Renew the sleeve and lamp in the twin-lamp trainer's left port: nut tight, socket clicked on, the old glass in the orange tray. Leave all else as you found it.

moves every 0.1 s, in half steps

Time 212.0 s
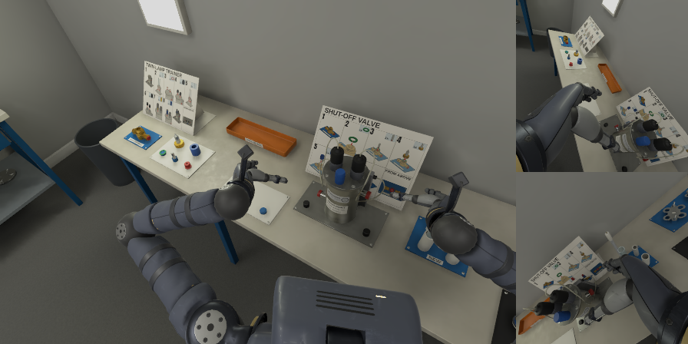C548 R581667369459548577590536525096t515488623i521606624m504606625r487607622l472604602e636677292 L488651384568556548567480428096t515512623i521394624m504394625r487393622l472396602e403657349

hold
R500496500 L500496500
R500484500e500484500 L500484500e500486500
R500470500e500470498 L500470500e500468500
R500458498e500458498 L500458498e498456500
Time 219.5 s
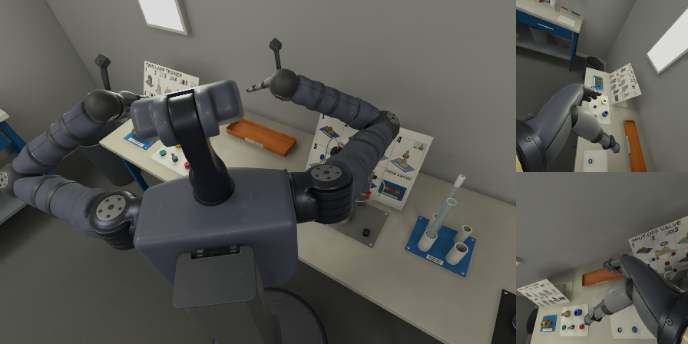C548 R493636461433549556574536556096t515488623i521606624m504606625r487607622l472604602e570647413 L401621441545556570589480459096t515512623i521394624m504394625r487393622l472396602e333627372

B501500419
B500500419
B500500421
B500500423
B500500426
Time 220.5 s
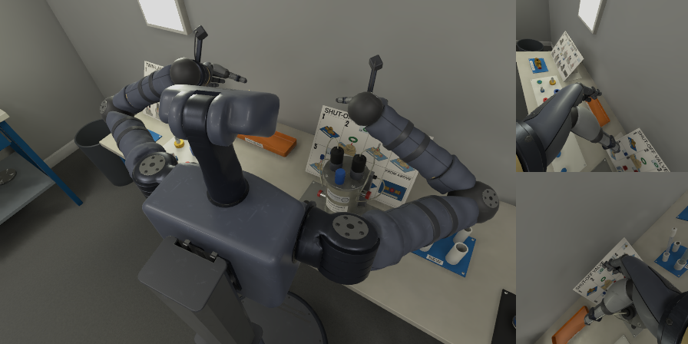C548 R558636429471548583592536511096t515488623i521606624m504606625r487607622l472604602e600647347 L468621458574556537555480419096t515512623i521394624m504394625r487393622l472396602e377627435

R498500502 L498500502 B500500464
B500500472
L496498499 B500500481
B500500491
R498500502 L496500499
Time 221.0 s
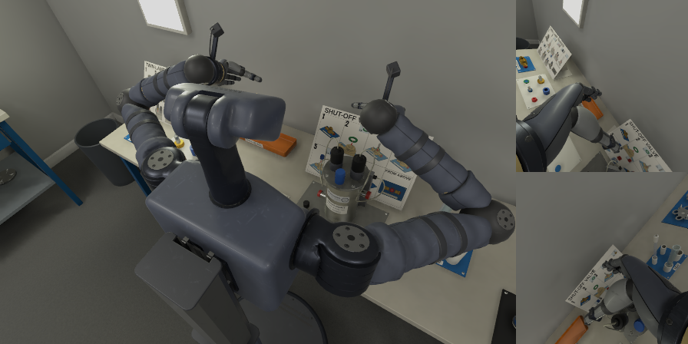C548 R565636421478548585593536504096t515488623i521606624m504606625r487607622l472604602e601647335 L478621458577556531549480415096t515512623i521394624m504394625r487393622l472396602e387627443

hold
R498498502
L500500500
hold
hold
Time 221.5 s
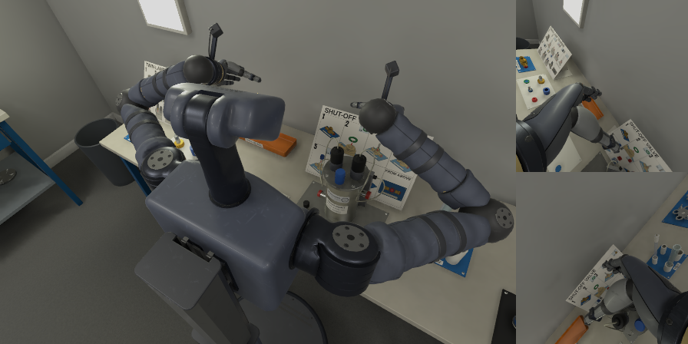C548 R565636422477548585593536504096t515488623i521606624m504606625r487607622l472604602e601647335 L478621458577556531549480415096t515512623i521394624m504394625r487393622l472396602e387627443

hold
hold
R500500500498498500500
R498506502494494499500
R493512507488488498500
R488520510480478497500e502488502
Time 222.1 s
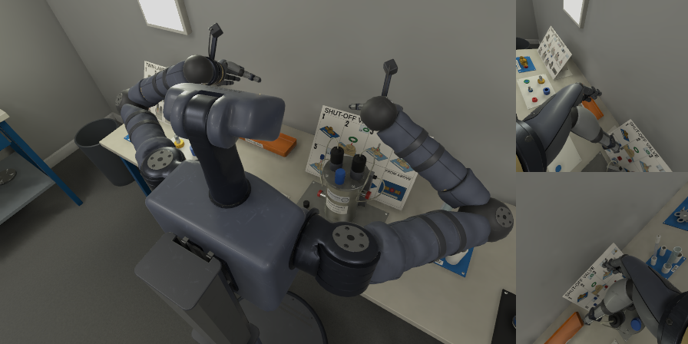C548 R563638423472554579593536508096t515488623i521606624m504606625r487607622l472604602e601646336 L478621458577556531549480415096t515512623i521394624m504394625r487393622l472396602e387627443

R484526512472468498500e504478499
R480528509467460501500e504476499
R477524506467454503500e504476501
R473520504470446507500e505470497
R471508502474442512500e505466497
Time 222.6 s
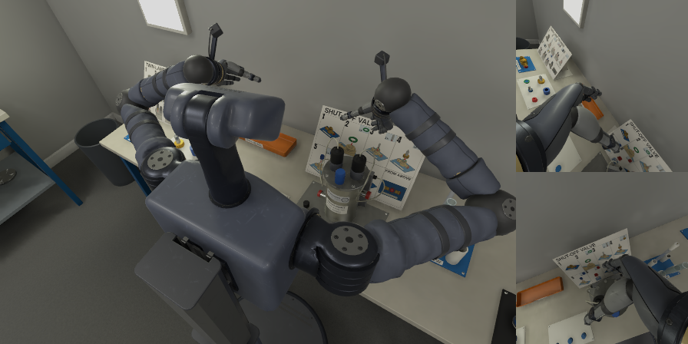C548 R556645423444571542582544535096t515488623i521606624m504606625r487607622l472604602e602640335 L478621458577556531549480415096t515512623i521394624m504394625r487393622l472396602e387627443

R474494498481440515500e502468500
R474480498489440520500e502466498
R478464501498444524500e503466494 Le498496498
R486450502508450528500e503466494 Le498496498
R493442503516456529500e501472492
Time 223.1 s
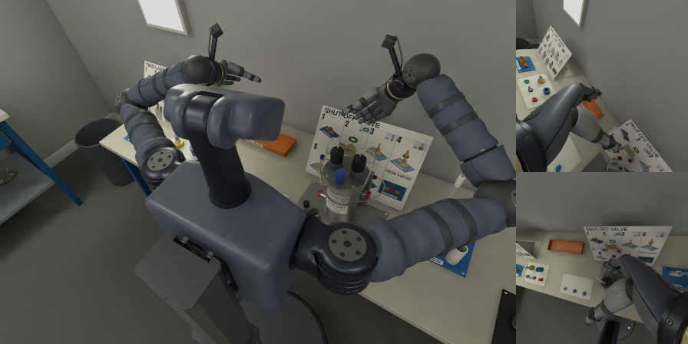C548 R549636422418557503544559568096t515488623i521606624m504606625r487607622l472604602e603631335 L478621458577556531549480415096t515512623i521394624m504394625r487393622l472396602e387627443

R499436506520464527500e501472492 Le502504502
R503438507523472524500e501478492
R509440507523478520500e499480496
R511448508522484518500e501482494 Le502504500
R509460506518490513500e501490496
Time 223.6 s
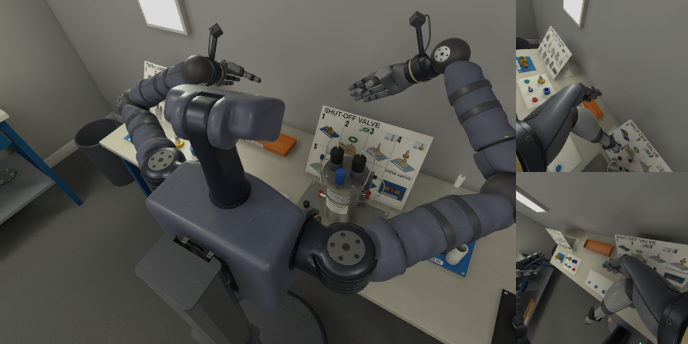C548 R551619424409540494515549586096t515488623i521606624m504606625r487607622l472604602e603624333 L478621458577556531549480415096t515512623i521394624m504394625r487393622l472396602e387628443

R506474503511496508500e501492496
R502492500
R500498500502500500500
hold
hold
hold
